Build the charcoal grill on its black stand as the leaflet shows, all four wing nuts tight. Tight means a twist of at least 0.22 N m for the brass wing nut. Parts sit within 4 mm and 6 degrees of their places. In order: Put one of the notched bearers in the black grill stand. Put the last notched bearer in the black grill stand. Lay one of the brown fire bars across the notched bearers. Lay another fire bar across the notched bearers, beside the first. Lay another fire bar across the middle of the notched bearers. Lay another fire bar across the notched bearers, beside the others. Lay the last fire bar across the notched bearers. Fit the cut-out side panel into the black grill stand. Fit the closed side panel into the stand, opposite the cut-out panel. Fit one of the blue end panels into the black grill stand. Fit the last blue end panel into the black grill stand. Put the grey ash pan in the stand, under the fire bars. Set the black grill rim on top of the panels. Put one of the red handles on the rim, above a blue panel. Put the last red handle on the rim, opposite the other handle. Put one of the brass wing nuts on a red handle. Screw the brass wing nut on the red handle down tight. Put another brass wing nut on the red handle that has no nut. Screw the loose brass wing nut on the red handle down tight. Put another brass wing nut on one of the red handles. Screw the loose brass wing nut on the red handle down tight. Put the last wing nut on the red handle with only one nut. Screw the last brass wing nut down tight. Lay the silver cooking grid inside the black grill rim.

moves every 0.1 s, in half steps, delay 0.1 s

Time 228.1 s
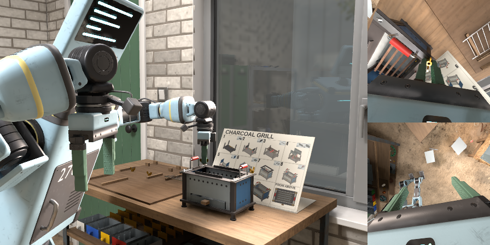C506 R455546417500600500480500402110e399516372 L519580618500600499515501599013e451531654

L500500500500538500500
L500496500500572500500
L500496500500554500500
hold
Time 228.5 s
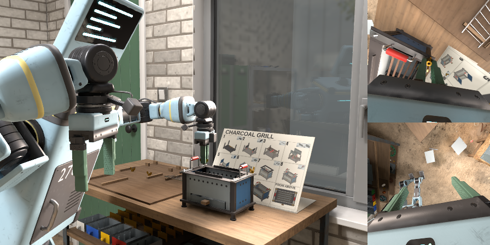C506 R455546417500600499480500402110e399517372 L519580618499600499545501589013e451531654

L500496500500502500500
hold
L500496500500500500510
L500496500500500500506
hold
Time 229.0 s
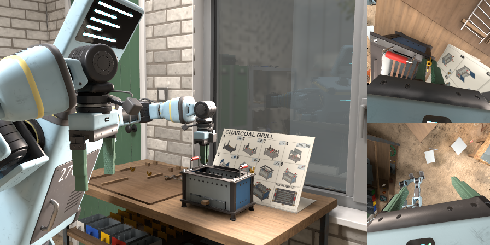C506 R455546418500600499480499402110e399516372 L519580618500600499547501588019e451531654

hold
L500498500
L500482500
L498466500
